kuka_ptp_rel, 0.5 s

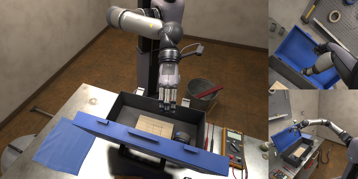R joints 131 51 58 79 -112 -63 74, 644 -332 321, 35 -2 -94, 73 -62 29, 68, tips 13 -1 104, 17 80 105, 3 80 105, -11 80 103. Torso joints 774. Camera 858 -530 693, -62 22 -75, 37 93 -3

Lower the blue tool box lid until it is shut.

PTP_REL {A1 -1.89, A2 3.29, A3 -0.16, A4 -14.95, A5 4.30, A6 15.68, A7 -13.97}
GRIP(68.4)
